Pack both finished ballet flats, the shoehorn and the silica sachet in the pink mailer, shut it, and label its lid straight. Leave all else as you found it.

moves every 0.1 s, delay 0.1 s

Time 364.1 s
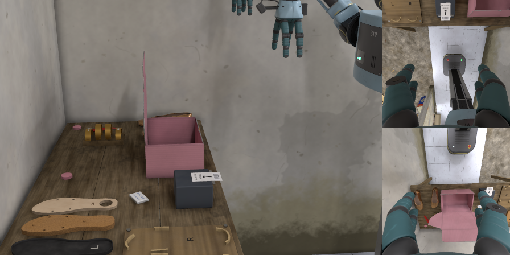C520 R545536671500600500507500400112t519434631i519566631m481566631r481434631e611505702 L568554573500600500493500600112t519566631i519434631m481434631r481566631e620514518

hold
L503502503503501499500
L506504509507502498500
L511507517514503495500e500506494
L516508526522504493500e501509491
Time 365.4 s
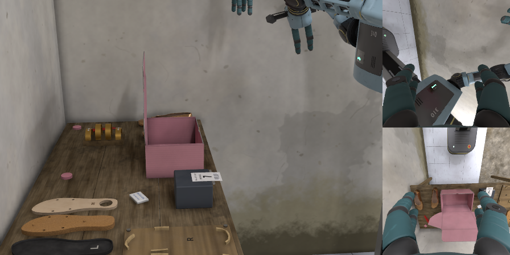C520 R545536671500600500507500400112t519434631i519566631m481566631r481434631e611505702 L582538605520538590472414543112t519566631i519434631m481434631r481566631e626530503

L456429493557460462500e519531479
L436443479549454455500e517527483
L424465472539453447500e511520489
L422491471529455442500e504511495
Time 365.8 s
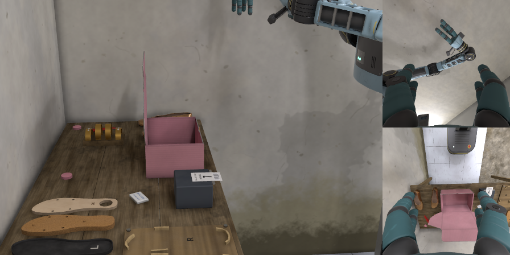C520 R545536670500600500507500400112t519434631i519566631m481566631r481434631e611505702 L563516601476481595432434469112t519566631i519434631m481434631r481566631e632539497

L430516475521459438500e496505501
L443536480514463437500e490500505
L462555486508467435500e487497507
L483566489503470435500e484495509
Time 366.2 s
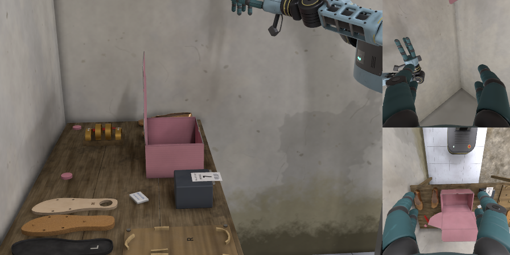C520 R545536671500600500507500400112t519434631i519566631m481566631r481434631e611505702 L541524593429498570430497429112t519566631i519434631m481434631r481566631e630540498

L505574490499473436500e484493511
L526575490494476439500e484493511
L544573489489480441500e485493511
L558565488485484445500e484494512
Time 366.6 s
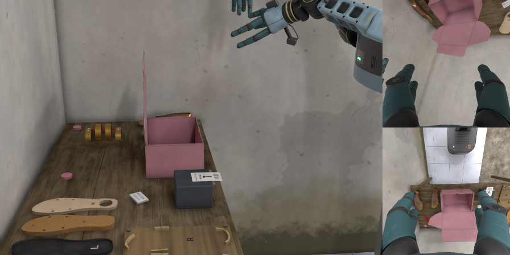C520 R545536671500600500507500400112t519434631i519566631m481566631r481434631e611504702 L545550589429552548466534412112t519566631i519434631m481434631r481566631e626539500

L566555485482488449500e485494512
L570543482479491454500e485495511
L569531479478494459500e486495511
L565520477478496465500e488495510
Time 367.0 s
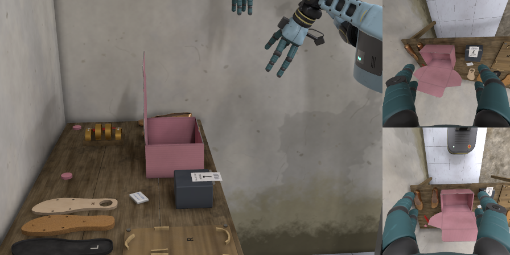C520 R545536671500600500507500400112t519434631i519566631m481566631r481434631e611504702 L568566583464590526495526404112t519566631i519434631m481434631r481566631e622538503

R502501500 L557512478480498471500e489496510
L548506479482499476500e491497508
L538502482485500481500e492497507
L528500486488500486500e493498506
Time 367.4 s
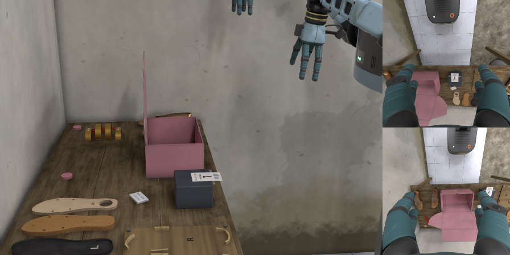C520 R545536671500600500507500400112t519434631i519566631m481566631r481434631e611505702 L585569576492599507502507400112t519566631i519434631m481434631r481566631e619537505

L518500491492501491500
hold
hold
L502500500
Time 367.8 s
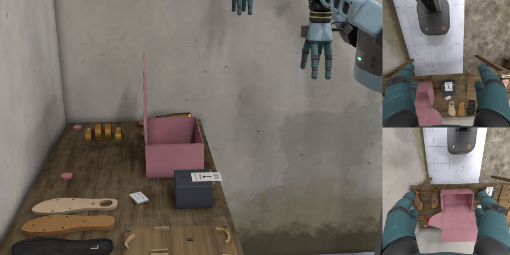C520 R545536671500600500507500400112t519434631i519566631m481566631r481434631e611505702 L590569573500600500501500400112t519566631i519434631m481434631r481566631e618537506

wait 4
L502501500
hold
hold
L502501500
hold
hold
B502500500
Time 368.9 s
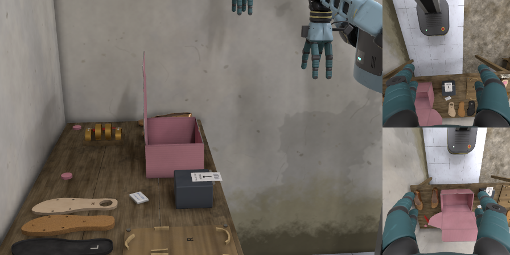C520 R545536671500600500507500400112t519434631i519566631m481566631r481434631e611505702 L590569573500600500501500400112t519566631i519434631m481434631r481566631e618537506

B508499499
B517499499
B527498498
B536497498
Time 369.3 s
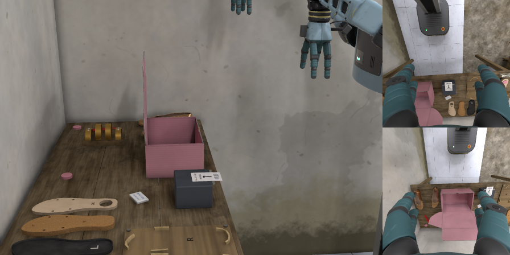C520 R542535671500600500506500400112t519434631i519566631m481566631r481434631e605505702 L587569573500600500501500400112t519566631i519434631m481434631r481566631e612537506

B543496497
B549496497
B553495496
B555495496
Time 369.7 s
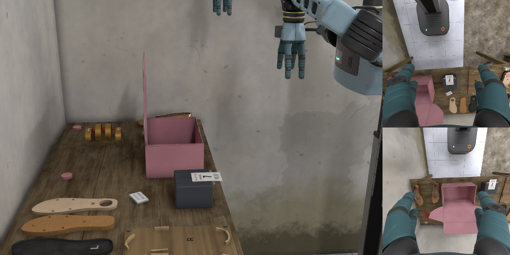C520 R522536672501600500505500400112t519434631i519566631m481566631r481434631e587505704 L566569574500600500500500400112t519566631i519434631m481434631r481566631e592537507

B555495496
B555496497
B553496497
B549496497
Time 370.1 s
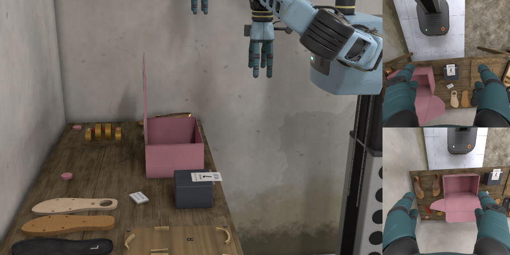C520 R501536674500600500504500400112t519434631i519566631m481566631r481434631e565505705 L544569576500600500499500400112t519566631i519434631m481434631r481566631e568537508

B543496497
B535497497
B527498498
B518499499
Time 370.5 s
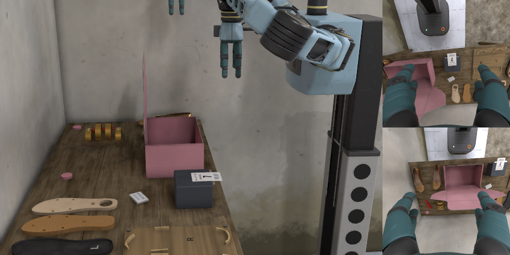C520 R484536676501600500504500400112t519434631i519566631m481566631r481434631e551504706 L526569577500600500498500400112t519566631i519434631m481434631r481566631e552537509

B509499500
hold
hold
hold
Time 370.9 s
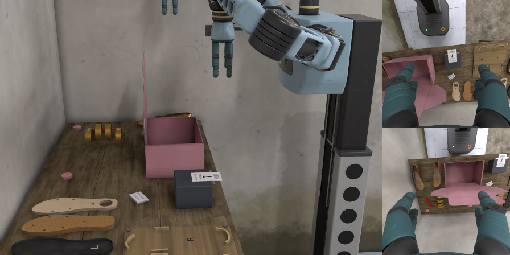C520 R481536676500600500504500400112t519434631i519566631m481566631r481434631e549505706 L523569578500600500498500400112t519566631i519434631m481434631r481566631e550537509

hold
hold
hold
hold
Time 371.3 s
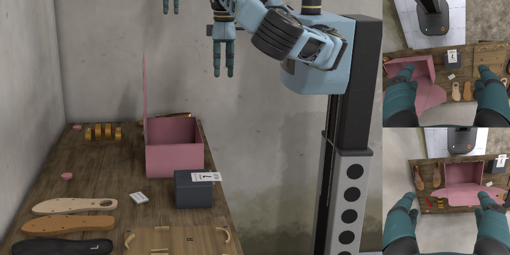C520 R481536676500600500503500400112t519434631i519566631m481566631r481434631e549505706 L523569578500600500498500400112t519566631i519434631m481434631r481566631e550537509

hold
R503514504500489500500t500503500i500497500m500497500r500503500
R503529508500477500500t500512500i500488500m500488500r500512500
R502545513500465500500t500512500
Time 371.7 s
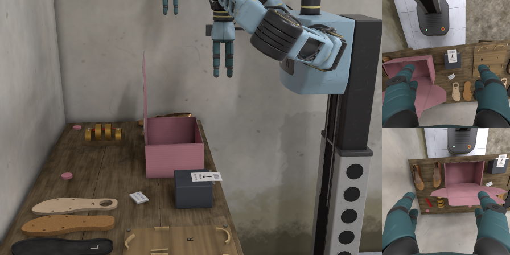C520 R482538677500600500509500400111t519436631i519564631m481564631r481436631e549506708 L524569577500600500498500400112t519566631i519434631m481434631r481566631e550537509

R502552516500459500500t500511500i500489500m500489500r500511500
R502556517500455500500t500511499i500490499m500490499r500510499
R503557516500454500500t500511500i500489500m500489500r500511500
R503557515500453500500t500511500i500489500m500489500r500511500e498531527
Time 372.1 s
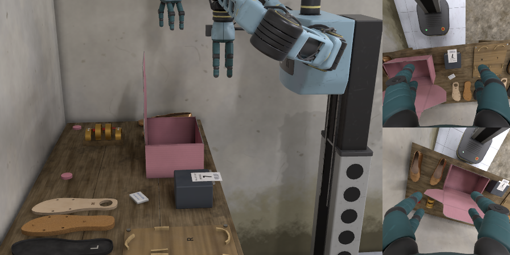C520 R482555682501600500553500416081t519452631i519550631m481550631r481450631e549514718 L523569578500600500498500400112t519566631i519434631m481434631r481566631e550537509

R503557515500454500500t500512500i500488500m500488500r500512500
R503557516500454501500t500512500i500489500m500489500r500511500
R503557516500454500500t500512500i500489500m500489500r500511500
R503557516500453500500t500511500i500488500m500488500r500512500e500532518
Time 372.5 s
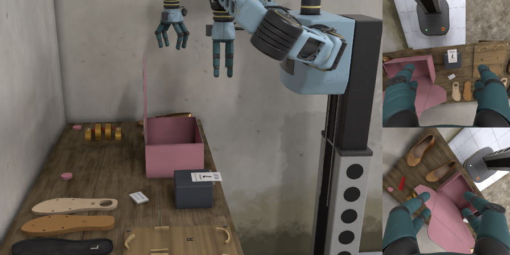C520 R482574687500600500589500455054t519467631i519537631m481537631r481463631e548524727 L523569578500600500498500400112t519566631i519434631m481434631r481566631e550537509

R503557516500453500500t500505500i500489500m500489500r500511500
R502557516500453501500t500504500i500494500m500494500r500506500
R502557516500454501500i500498499m500498499r500502499
R502557516500454501500t500507499i500492498m500492498r500508498
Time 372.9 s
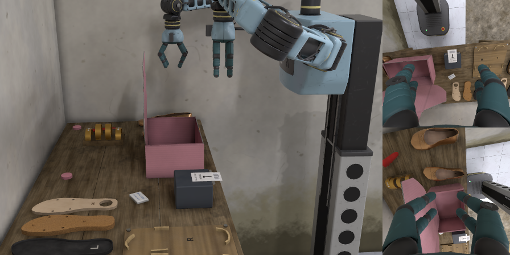C520 R483593693500600500600500508035t519475631i519526631m481526631r481474631e549535732 L523569578500600500498500400112t519566631i519434631m481434631r481566631e550537509

R503557515500453500500t500501500i500498500m500498500r500502500
R503557515500453500500t500499500
R503557515500453501500
R503557516500454501500
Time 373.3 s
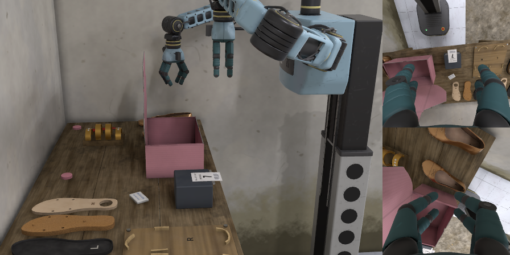C520 R483612698501600500581499558030t519477631i519523631m481524631r481476631e548542734 L523569578500600500498500400112t519566631i519434631m481434631r481566631e550537509

R502556516500454501500
R502554515500455501500
R502550514500458501500
R502541511500466501500
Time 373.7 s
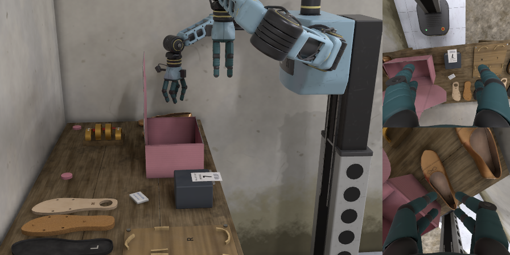C520 R483631703500600500541500591032t519476631i519524631m481524631r481476631e547549734 L523569578500600500498500400112t519566631i519434631m481434631r481566631e550537509

R502530508500475501500
R501517504500486501500
R501508502
hold
